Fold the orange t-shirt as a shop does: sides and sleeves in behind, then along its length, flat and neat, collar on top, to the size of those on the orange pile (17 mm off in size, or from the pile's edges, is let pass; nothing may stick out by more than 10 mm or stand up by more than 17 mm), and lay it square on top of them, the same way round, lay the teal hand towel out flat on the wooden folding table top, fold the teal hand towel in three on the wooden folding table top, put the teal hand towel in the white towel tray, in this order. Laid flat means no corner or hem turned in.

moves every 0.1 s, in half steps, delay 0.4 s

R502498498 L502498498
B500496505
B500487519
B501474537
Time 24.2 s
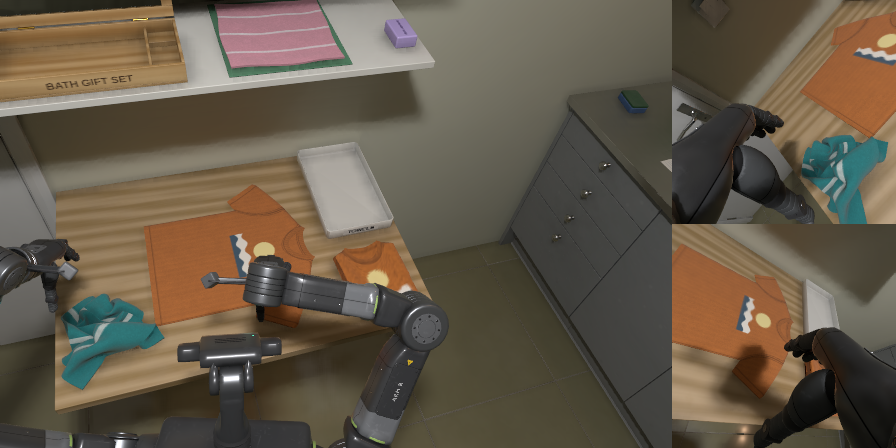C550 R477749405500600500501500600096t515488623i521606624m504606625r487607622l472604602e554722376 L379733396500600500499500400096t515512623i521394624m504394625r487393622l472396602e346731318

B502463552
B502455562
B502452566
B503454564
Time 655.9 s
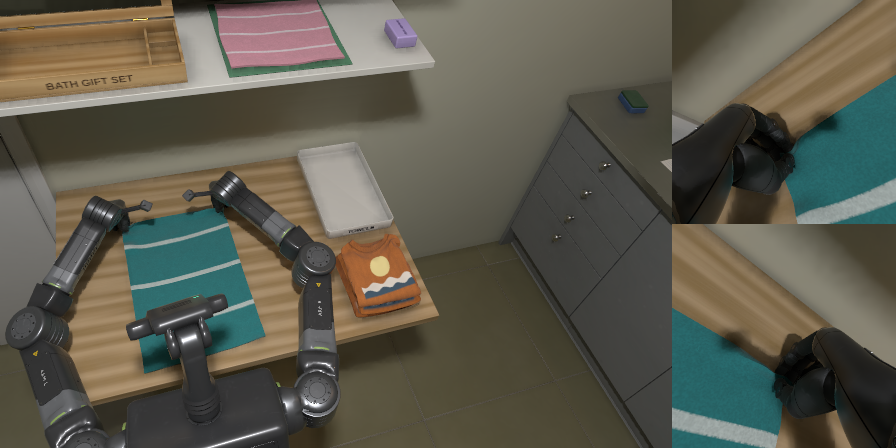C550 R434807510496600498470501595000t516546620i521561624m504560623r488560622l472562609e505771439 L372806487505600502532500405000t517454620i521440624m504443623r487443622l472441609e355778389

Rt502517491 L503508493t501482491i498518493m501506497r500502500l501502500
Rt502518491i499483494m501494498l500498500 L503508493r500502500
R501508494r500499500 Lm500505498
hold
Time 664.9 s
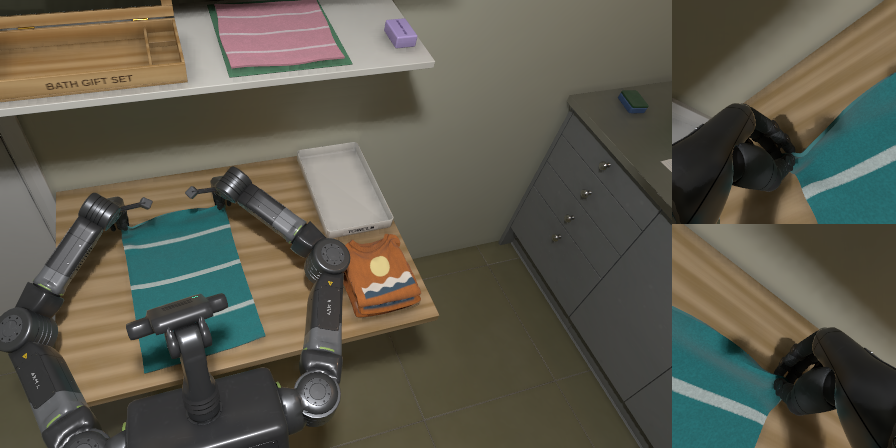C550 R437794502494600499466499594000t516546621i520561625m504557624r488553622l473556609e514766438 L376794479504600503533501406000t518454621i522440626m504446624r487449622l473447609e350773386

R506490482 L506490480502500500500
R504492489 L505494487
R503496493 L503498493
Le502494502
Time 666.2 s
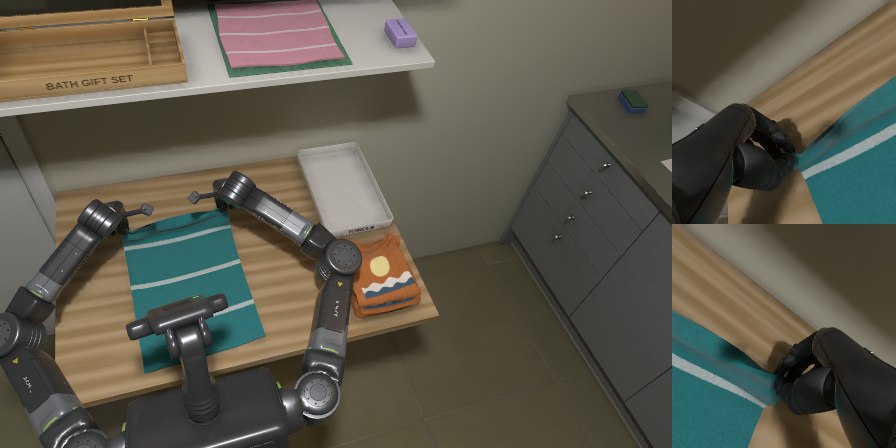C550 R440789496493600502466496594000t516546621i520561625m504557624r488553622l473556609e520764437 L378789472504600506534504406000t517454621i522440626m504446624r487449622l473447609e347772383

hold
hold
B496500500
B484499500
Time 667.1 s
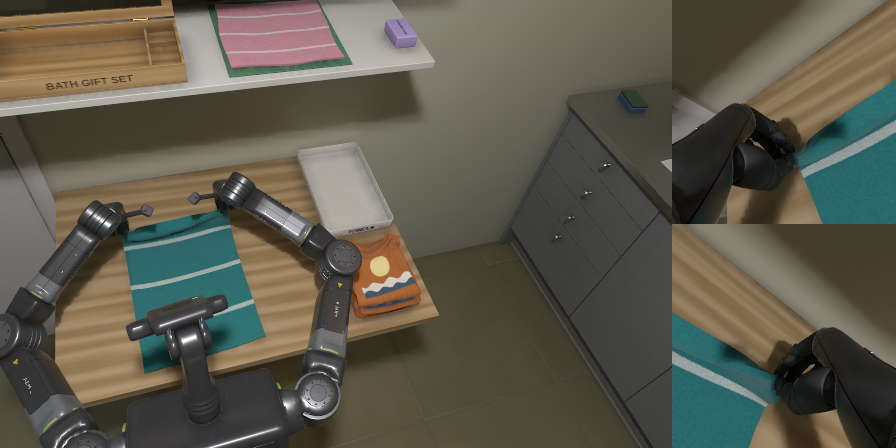C550 R440790495494600501466497594000t516546621i520561625m504557624r488553622l473556609e520764435 L379790470504600505534504406000t518454621i522440626m504446624r487449622l473447609e348772380

R497508507500500500500 B464498500
B481499500
hold
hold
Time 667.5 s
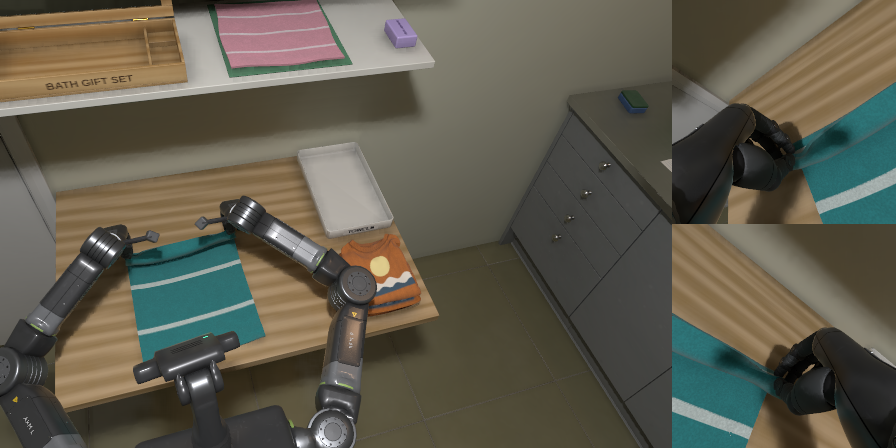C550 R449788473493600502466496594000t516546621i520561625m504557624r488553622l473556609e528764416 L387788449503600506534505406000t518454621i522440626m504446624r487449622l473447609e355772361

hold
hold
hold
hold
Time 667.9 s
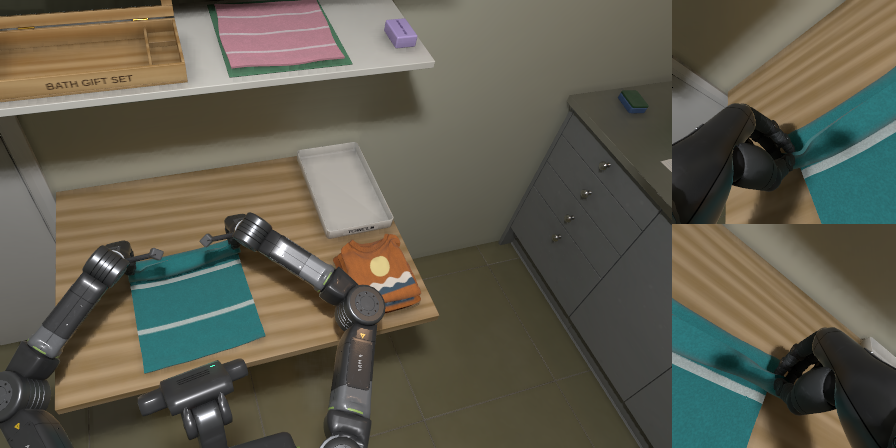C550 R452789465493600502466495594000t516546621i520561625m504557624r488553622l473556609e531764406 L390789441504600506534504406000t517454621i522440626m504446624r487449622l473447609e359772352

hold
hold
hold
hold
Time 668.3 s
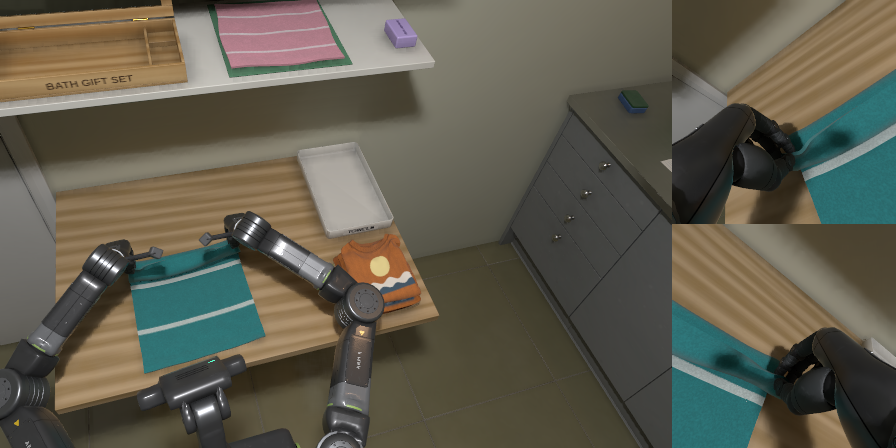C550 R452789465493600502465495594000t516546621i520561625m504557624r488553622l473556609e532764406 L390789441504600506534504406000t517454621i522440626m504446624r487449622l473447609e359772352

hold
hold
R502500498
R503502493502500502500 L503502493502500502500
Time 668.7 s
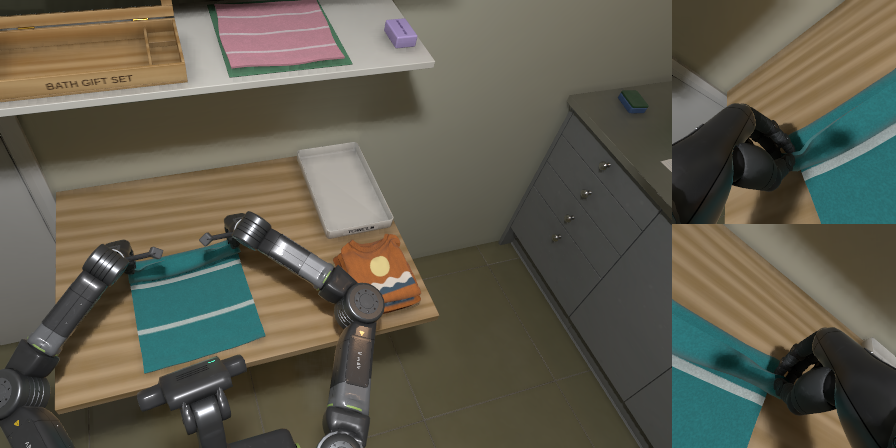C550 R452789465493600502466496594000t516546621i520561625m504557624r488553622l473556609e532764406 L390789441504600506534504406000t517454621i522440626m504446624r487449622l473447609e359772352

R503506487507500503500 L505506487507500503500
R506510482509500502500 L506510480509500502500
R508512480511500502500 L507512478509500502500
R508512480511500504500 L507514478511500504500
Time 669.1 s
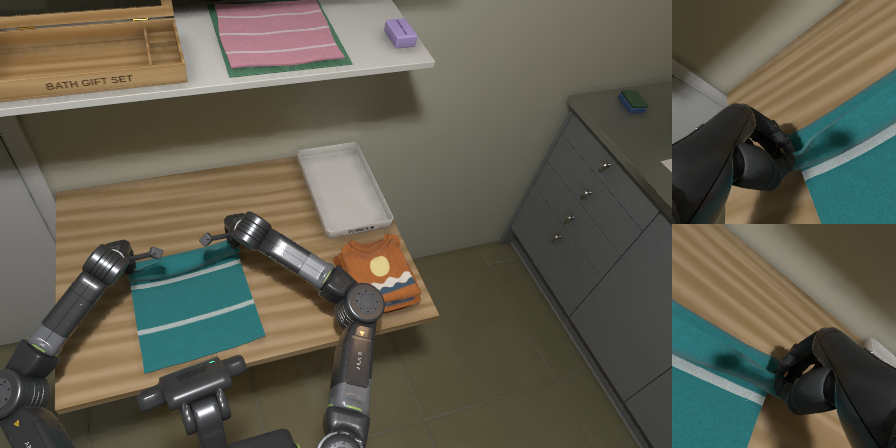C550 R452789465493600502465496594000t516546621i520561625m504557624r488553622l473556609e532764406 L390789441504600506534504406000t517454621i522440626m504446624r487449622l473447609e359772352

R508514480511502504500 L509516476511500506500
R507518478511502504500 L509518476513500505500
R507518476513500505500 L509516474513500503500
R507518478513500505500 L509520476513500503500
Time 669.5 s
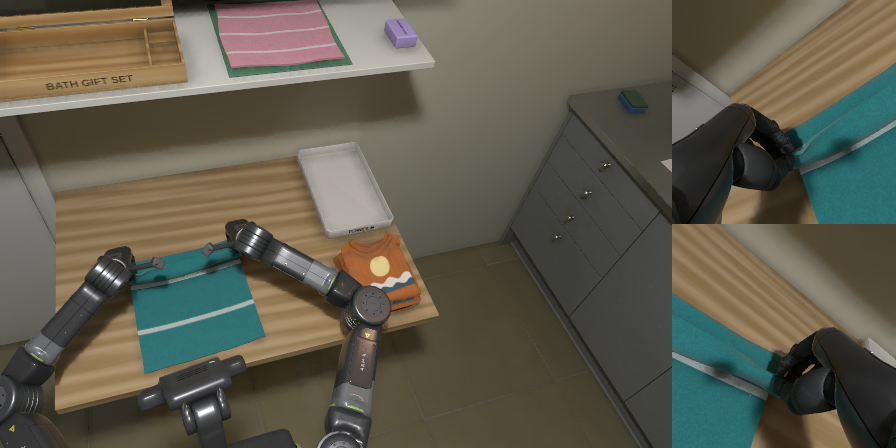C550 R453792463492599508466489593000t516546621i520561625m504557624r488553622l473556609e536766406 L391791438502599511534510406000t517454621i522440626m504446624r487449622l473447609e356774349

R507518478513500505500 L509518476513500503500
R508518480511500504500 L509520477511500506500
R506518480511500504500 L507516478511500506500
R506516482511500504500 L506516480511500504500
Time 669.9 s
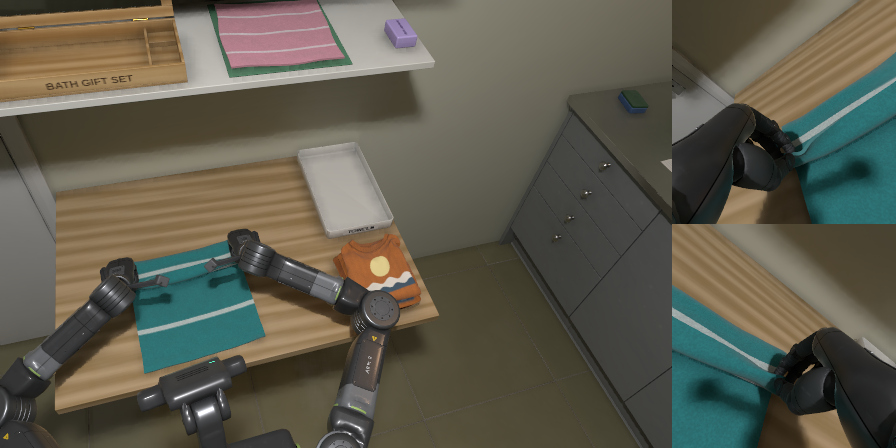C550 R454795459489598515467482593000t516547621i520561625m504557624r488553622l473556609e541769405 L392795434499598519533518407000t517453621i522440626m504446624r487449622l473447609e352778345

R505516485511500504500 L504514483511500504500
R505510487509500504500 L505514485509500502500m501506497
R504510489507500503500 L505510487509500502500
Rl500499500
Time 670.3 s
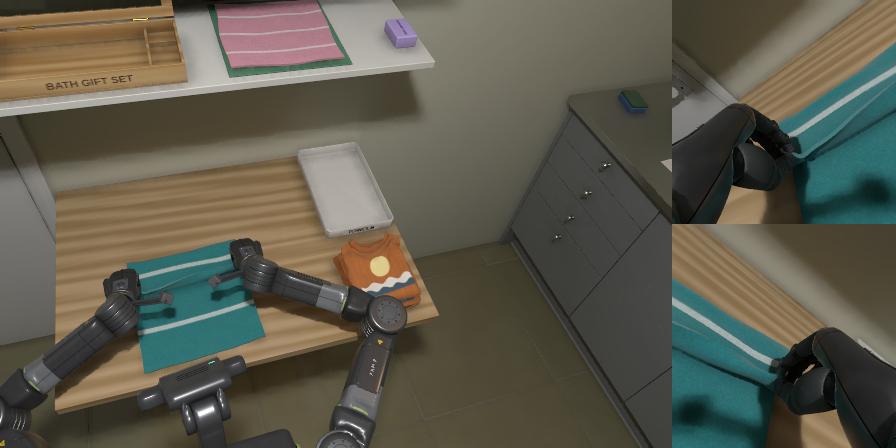C550 R455798456486596523467473591000t516547621i520561625m504557625r488553622l473556609e546772404 L394798431496596527533527409000t517453621i522440626m504446624r487449622l473447609e350782342

R501500496 L503500495
hold
hold
R502498498502500502500
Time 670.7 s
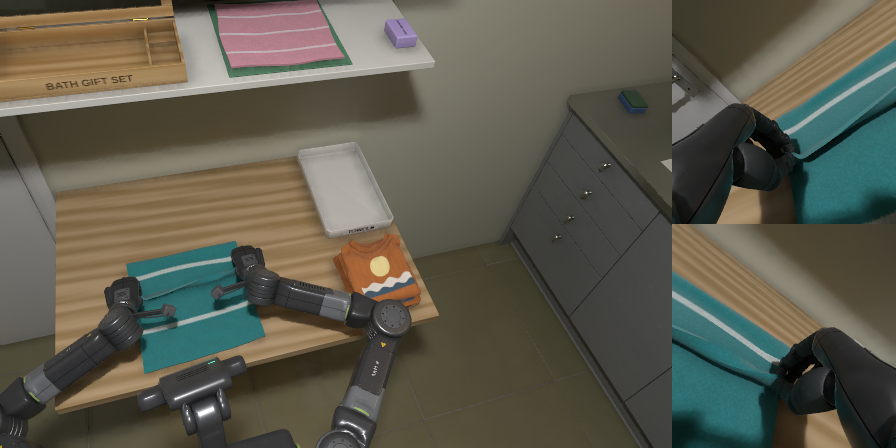C550 R456802454484594530468467589000t516547621i520561626m504557625r488553622l473555609e549775403 L395801428494594534532534412000t518453621i522440626m504446624r487449622l473447609e348785339

Rt502517492i500482494 Lt501483492i498518494m500505498
R500500500500500500500t501513494i500485495m501495498 L501500496498500500500t500489495i498515495m500504499
R501500504t501511495i499486495 L503502493t500491496i499514495m500503499e500494502
R501500504498500498500t500509497i498488496m500496499 L504502491496500501500t499494498i499511496m500501499r500499500l500499500
R502500502498500498500t500507498i499489497 L504500491496500499500t498504501i500505498m500498500r500494500l500495500
R502498498496498499500t499503499i500491497m500498499r500501500l500502500 L504498491493500497500t498510503i499501499m500495501r500492500l500494500
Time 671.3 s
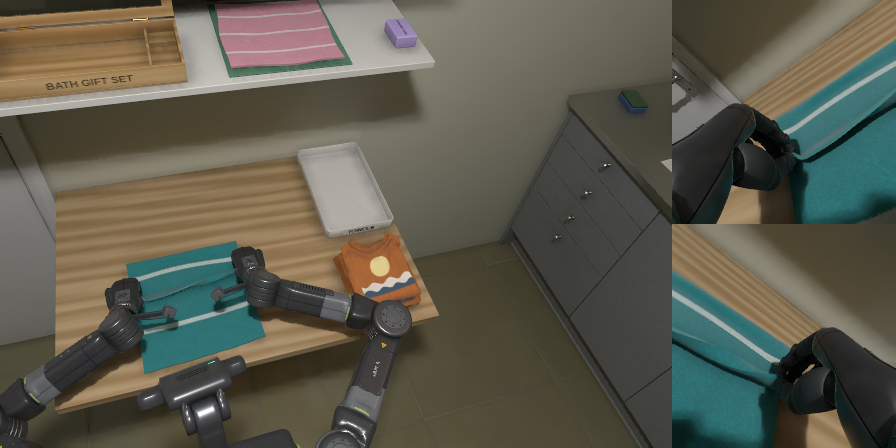C550 R456802454483594531468465588000t517547621i521561626m504557625r488553622l473555609e550776402 L395802428494594534532534412000t517453621i522440626m504446624r487449622l473447609e348786339

R501496494493498497500t499495501i500495498m500501499r500505500l500505500 L502496491493500497500t498512503i500501499m500495501l500493500
R503496493491500498500t498487502i500501499m500505500r500508500l499509500 L501496494493500497500t498513502i500496499m500493500r500493500l500493500
R502496491491500498500t498490502i499500499m500503500r500506500l500505500 L501496494491500498500t499505501i500497500m500498500r500497500l500496500
R502498491491500498500t499487501i500506500m500507500r500508500l500508500 L503498493491500498500t500505500i500494500m500495500r500494500l500494500
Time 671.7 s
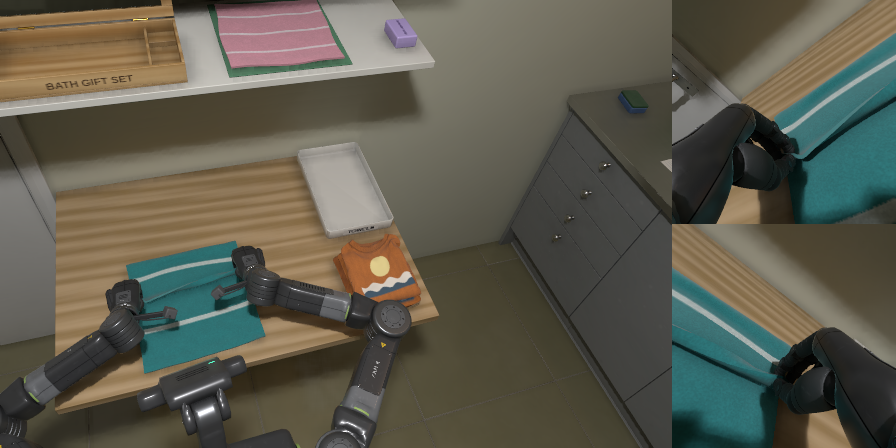C550 R456802454484594529468467589000t517546622i521561626m504557625r488553622l473555609e549776403 L396802426494595532532532411000t517455622i521440626m504445624r487447621l473445609e348784339

R502496491493500495500t500495500i500503500m500502500r500504500l500503500 L503496493491500498500t501501500i500497501m500498501r500497500l500497500
R502498491491500496500t500494500i500506500m500506500r500506500l500506500 L503498493491500496500t500505499i500495500m500495500r500495500l500495500
R501498494489500496500t500498500i500503500m500503500r500503500l500503500 L501498494489500496500t500502500i500498500m500498500r500498500l500498500
R501498494489500496500t500495500i500505500m500506500r500506500l500506500 L502498491489500496500t500505500i500495500m500495500r500495500l500495500
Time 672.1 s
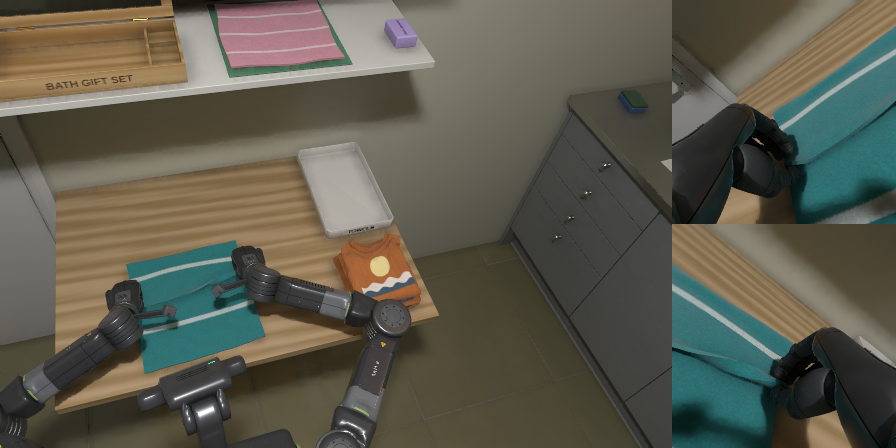C550 R456802453485596525467471590008t515537624i521560625m504560625r488559622l472561609e549775403 L396802425495596528533528410014t515468625i521440625m504439625r487439621l473437609e348784339

R501498494489500496500t500497500i500503500m500502500r500503500l500503500 L502498491489500496500t500502500i500498500m500498500r500498500l500498500
R502498491489500496500t500495500i500505500m500505500r500505500l500505500 L502498491489500496500t500505500i500495500m500495500r500495500l500495500
R504496491489500496500i500503500m500503500r500502500l500503500 L504498491489500496500t500502500i500499500m500498500r500499500l500498500
R505496487491500496500t500497500i500503500r500503500l500503500 L503496487491500496500t500503500i500497500m500497500r500497500l500497500
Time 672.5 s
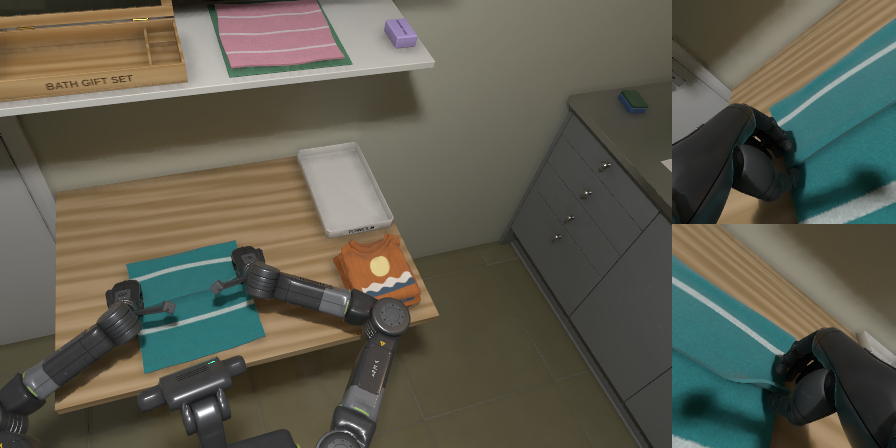C550 R457802452488598518466479592023t515528624i521566625m504566625r488566622l472568609e548773403 L397802424498598521533520408023t515472624i521434625m504434625r487434622l473432609e348783340

R505498485491500496500m500501500 L505496485491500498500t500502500m500498500l500498500
R506498478491500496500 L504496481491500498500i500498500
R507498478491500496500 L506498480491500498500
R507498476491500498500 L508498480491500496500
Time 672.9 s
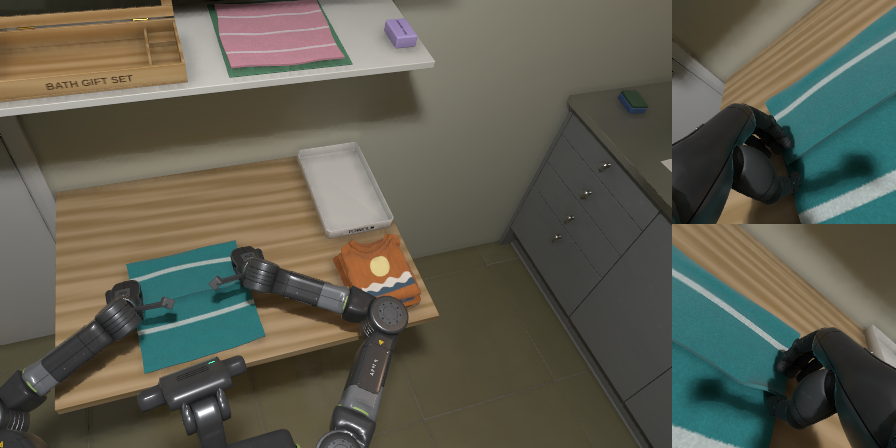C550 R457802450490599511466486593033t515523624i521571625m504571625r488571622l472573609e547772404 L397803422500599513534513407031t515476624i521430625m504430625r487429622l472427609e349782341

R507496478493500497500 L508496480493500497500
R509494476 L508494480495500497500
R509490476496500499500 L507490478496500499500
R511486475 L509488477496500499500
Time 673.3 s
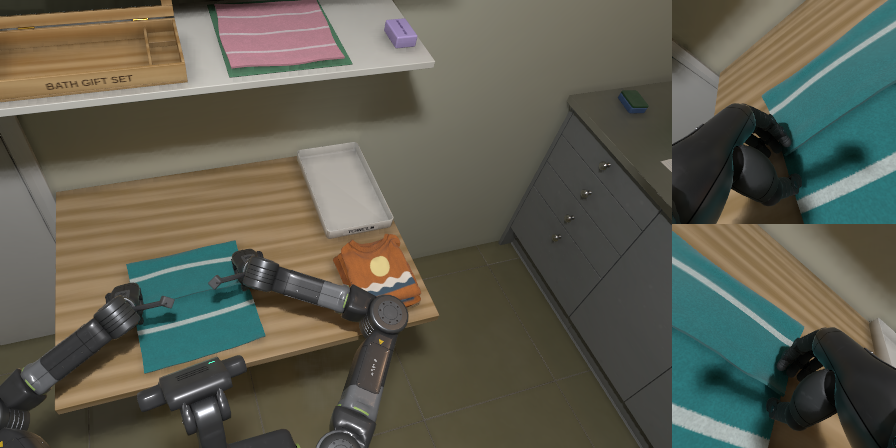C550 R458802447493600506466492594035t514522624i521572625m504572625r488573622l472575609e547771404 L398802420502600508534507406035t514478624i521428625m504428626r487428622l472426609e349781341

R511484475496500499500 L511484475
R511484473 L511482473498500498500
R512482469 L510480471e497486497
R513480466 L512478469e497484497
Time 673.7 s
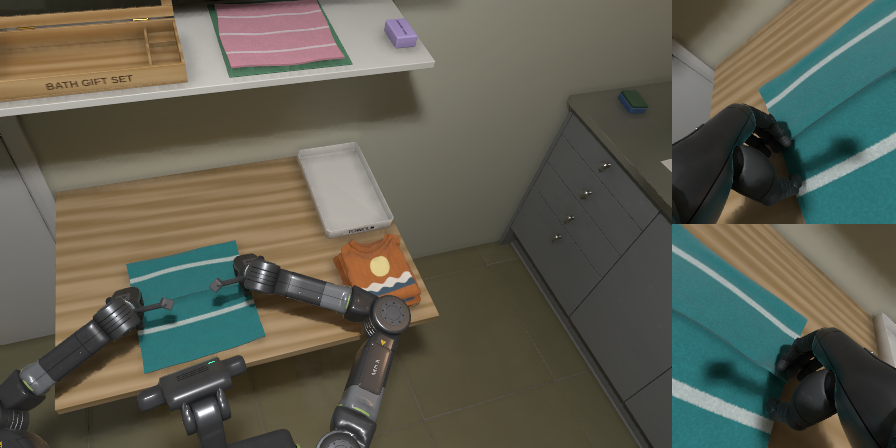C550 R460802442494600501466497594035t514522624i521572625m504572625r488573622l472575609e548771403 L399802415504600504534502406035t514478624i521428625m504428626r487428622l472426609e349781341

R515476464 L513476466
R514474462 L513474464
R514472460i500501500 L514472462
R515470458i500500501 L514468460e497470495
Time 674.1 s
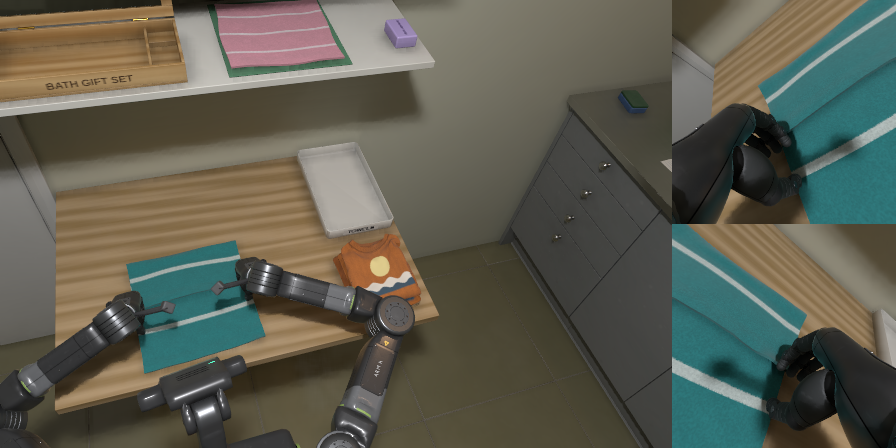C550 R462799437494600499466499594035t514522624i521572625m504572625r488573622l472575609e550769402 L401799411505600502534500406035t514478624i521428625m504428626r487428622l472426609e349779341

R515468458 L514470460e494458489
R512476471i500499500 L509478474
L505490487
hold
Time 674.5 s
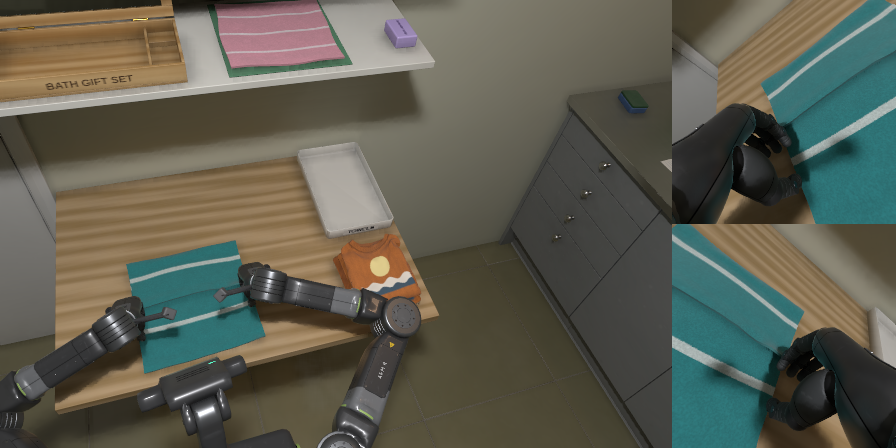C550 R465795431494600500466499594035t514522624i521572625m504572625r488573622l472575609e553767401 L404794404505600502534500406035t514478624i521428625m504428626r487428622l472426609e348776340

hold
hold
hold
hold
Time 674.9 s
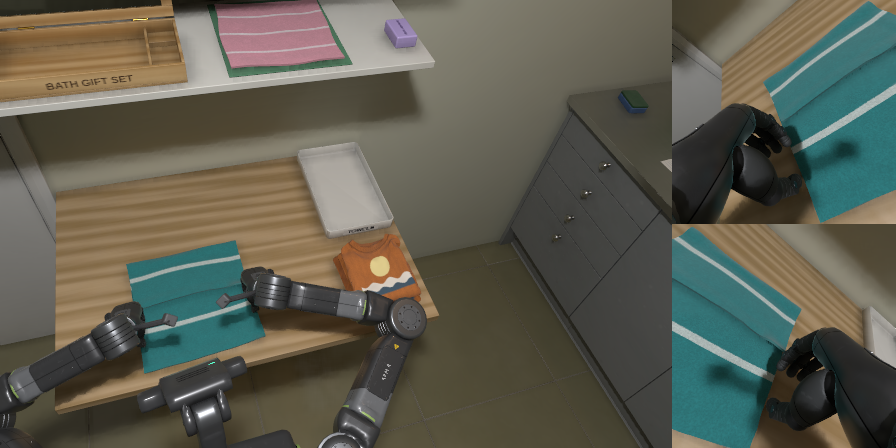C550 R467791425494600500466499594035t514522624i521572625m504572625r488573622l472575609e555765400 L406790399505600502534500406035t514478624i521428625m504428626r487428622l472426609e347771339

R499496496 L502496498
hold
hold
hold
R504498489 L504500491i500501500
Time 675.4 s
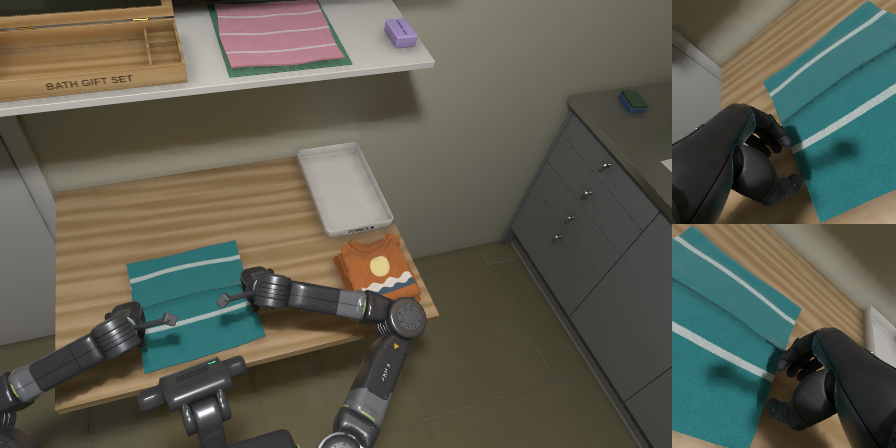C550 R467791425495600499466499594035t514522624i521572625m504572625r488573622l472575609e555765400 L406790399505600502534500406035t514478624i521428625m504428626r487428622l472426609e347771339

R508500480 L508502482e496486493
R510504471 L513506473502498502500e494480489
R511508467 L512508471e494484489
R511512465502498500500 L512512469502498502500
R511514467r500499500 L512514469
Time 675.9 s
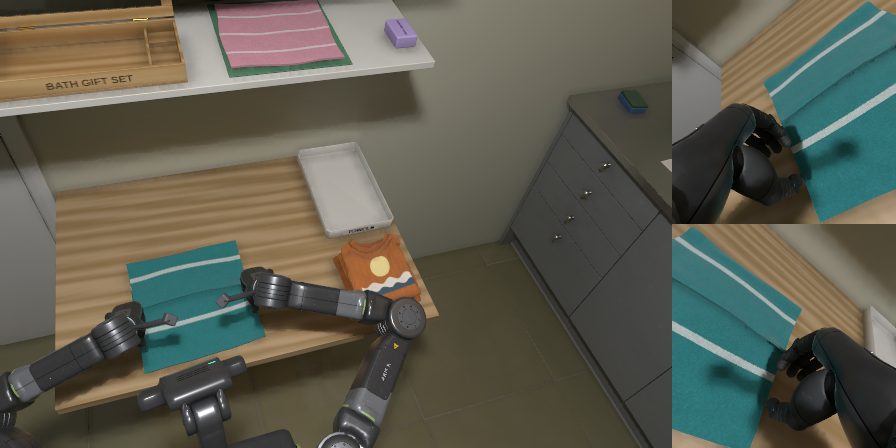C550 R467791425495600499466499594035t514522624i521572625m504572625r488573622l472575609e555765400 L406790399505600502534500406035t514478624i521428625m504428626r487428622l472426609e347770339

R510518469 L512518471502498500500
R508520472502500502500 L511520473502498500500
R507522474502498502500 L509524476
R507524478 L507524478502500502500
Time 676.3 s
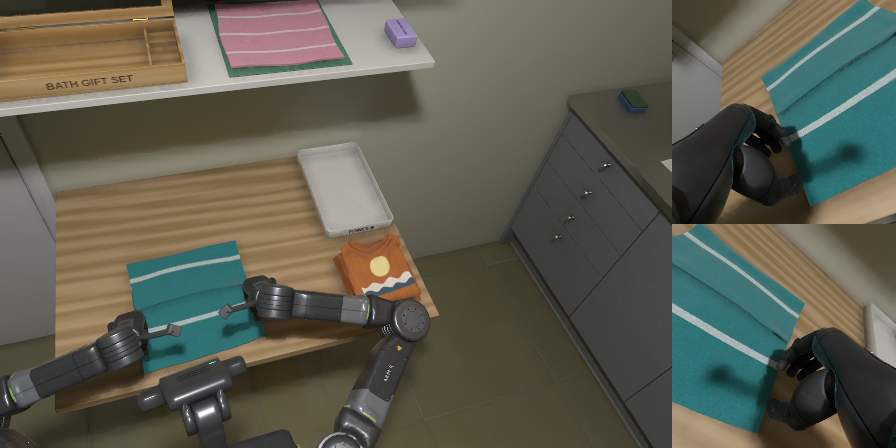C550 R469792419494600500465498594035t514522624i521572625m504572625r488573622l472575609e557765399 L409792393504600503535502406035t514478624i521429625m504428626r487428622l472426609e346768337

R506526482500498500500 L506526482
R505526485500498500500e511510496 L505526487
R503524487e507506496 L504524489
R502520491 L502520491
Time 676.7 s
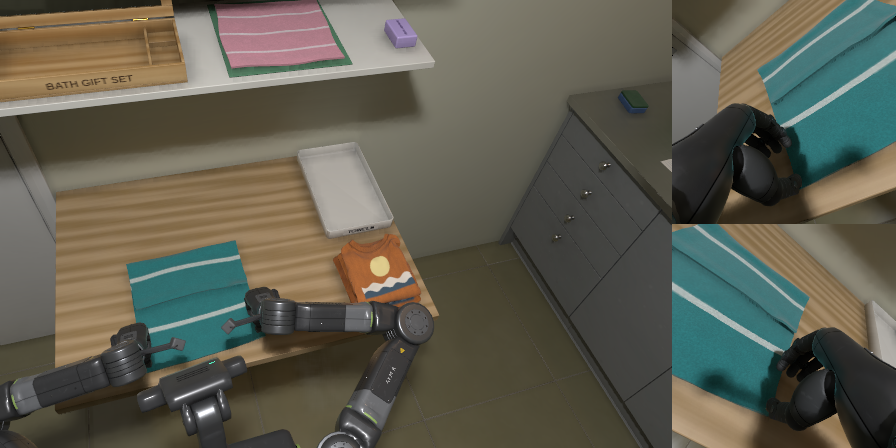C550 R471796414494600501465496593035t514522624i521572625m504572625r488572622l472575609e560767397 L411796388504600505536503407035t514478624i521429625m504428626r487428622l472426609e346769337

R501512494 L501512494
hold
R500498498502498500500
hold
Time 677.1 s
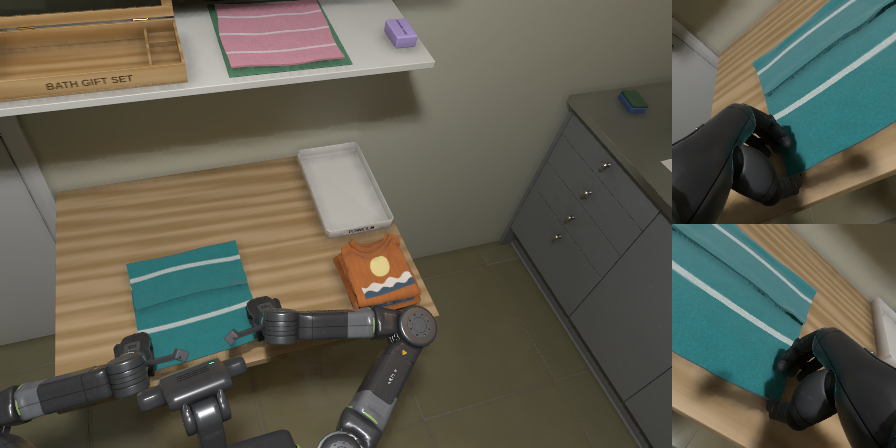C550 R472802411494600501463496593035t514522624i521572625m504572625r488572622l472575609e562769397 L412802386503600505536504407035t514478624i521429625m504428626r487428622l472426609e345772336

hold
hold
hold
hold
